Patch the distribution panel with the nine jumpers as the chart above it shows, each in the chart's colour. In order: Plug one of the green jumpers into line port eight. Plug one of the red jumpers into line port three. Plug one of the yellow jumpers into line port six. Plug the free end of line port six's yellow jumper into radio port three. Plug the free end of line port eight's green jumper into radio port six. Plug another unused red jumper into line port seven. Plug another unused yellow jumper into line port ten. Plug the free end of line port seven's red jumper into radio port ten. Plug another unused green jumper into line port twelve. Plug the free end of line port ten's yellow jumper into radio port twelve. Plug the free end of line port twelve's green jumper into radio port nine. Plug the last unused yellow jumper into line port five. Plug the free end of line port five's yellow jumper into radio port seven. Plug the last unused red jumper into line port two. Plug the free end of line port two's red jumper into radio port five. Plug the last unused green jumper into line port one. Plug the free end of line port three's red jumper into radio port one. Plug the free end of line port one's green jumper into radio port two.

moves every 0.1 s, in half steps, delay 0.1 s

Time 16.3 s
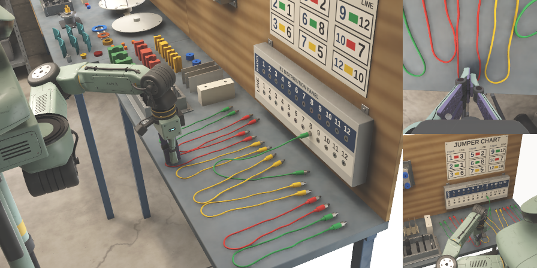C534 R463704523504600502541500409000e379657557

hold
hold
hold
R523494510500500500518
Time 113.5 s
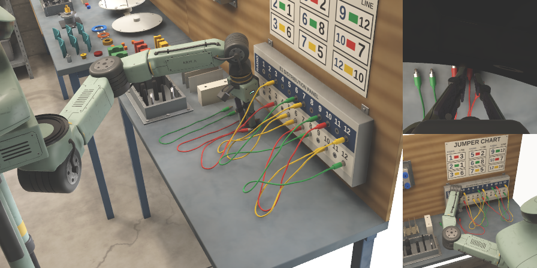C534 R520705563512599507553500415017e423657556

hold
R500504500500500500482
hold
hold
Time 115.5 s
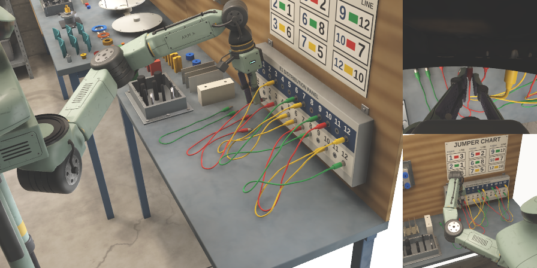C534 R524680553518598491540484410010e427648554

R498500500500500500500
hold
R500500500
hold
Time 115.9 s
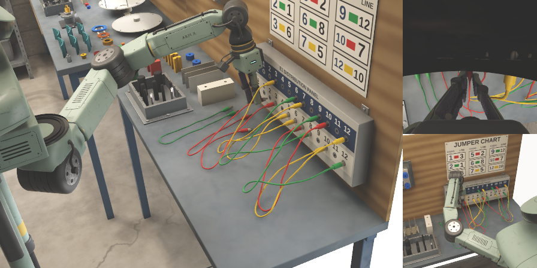C534 R524680553518598491540484410010e427648554

R504500502
R508502505
R512502505
R514500505
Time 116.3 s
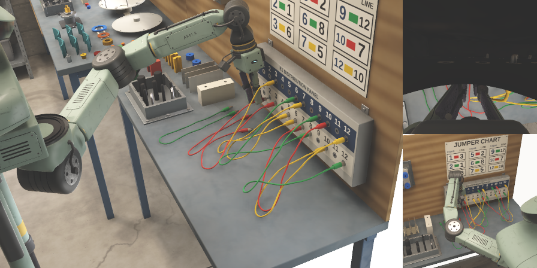C534 R525680553518598490540484410011e429649553

R514500503502500496500
R516502505505498488500
R517502507505498486500
R519502510505498488500
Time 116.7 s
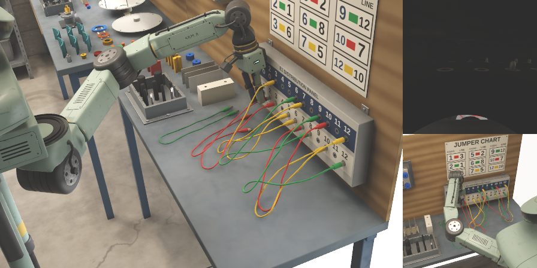C534 R527680554521597492540484410010e428649554

R519502508
R515502507
R512500505
R506500502500498496500
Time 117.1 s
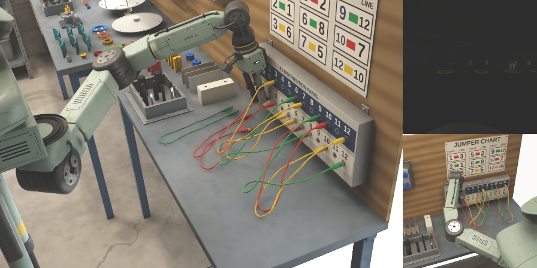C534 R527680554522597493540485409010e429650554

R502500502500498498500
R498498500500500500500
R498498500
hold
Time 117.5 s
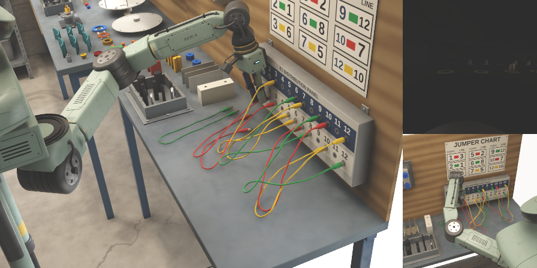C534 R527680554522597493540484410010e428650554

R498498500
hold
R498498500500500500510
R498498500500500500507
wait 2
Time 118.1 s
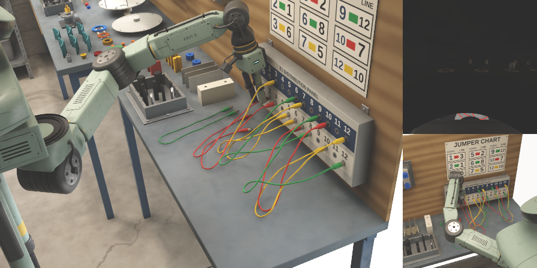C534 R527680554522597493540484410018e428650554

hold
R488488503500498502500
R471468512502496502500e478476502
R455470532507492507500e468472503
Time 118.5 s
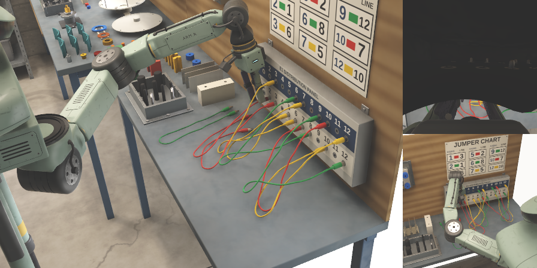C534 R525677555522597494541485410018e426648554

R449494556515484511500e470476503
R454528566517482513500e476490504
R463552561513486513500
R476572546507490509500
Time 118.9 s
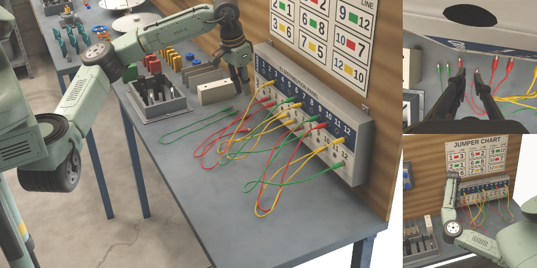C534 R515681567514599505551498414018e420645555

R490588529
R501588514e491542511
R505582506502500500500e495536508
R506554501e498524504
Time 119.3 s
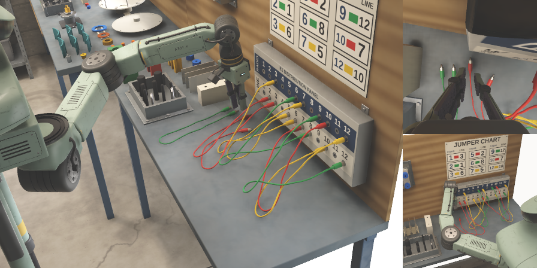C534 R515700571512599507553500415018e419654557

R502528498e500514502
hold
hold
hold
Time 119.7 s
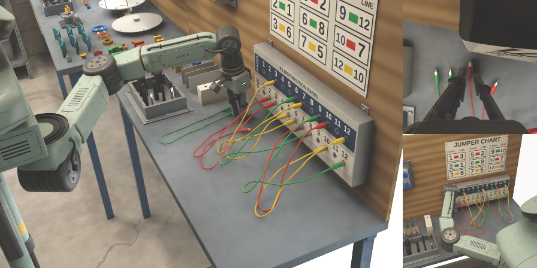C534 R515701571512599508553500415018e418655557

hold
R502510500
R502522500500502500500
R500524500
R500518500
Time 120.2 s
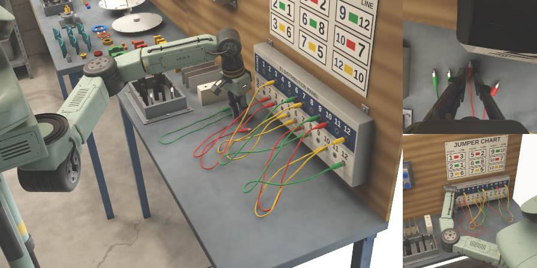C534 R515705571512599507552500415018e418657558

hold
hold
hold
R500504500498500500482
hold
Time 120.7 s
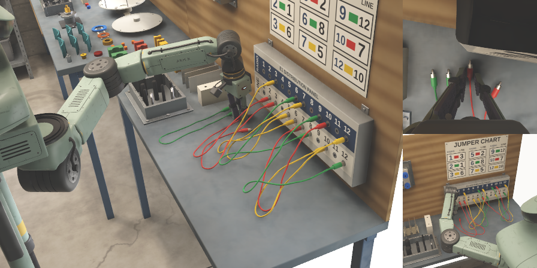C534 R515705571512599508552500415017e418658558

hold
R500504498500500500500
hold
hold
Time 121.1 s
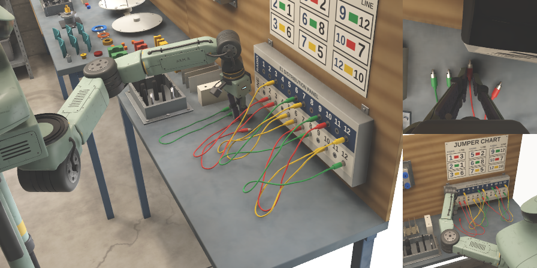C534 R515705571512599507552500415011e418658558

hold
hold
hold
hold
R500466498
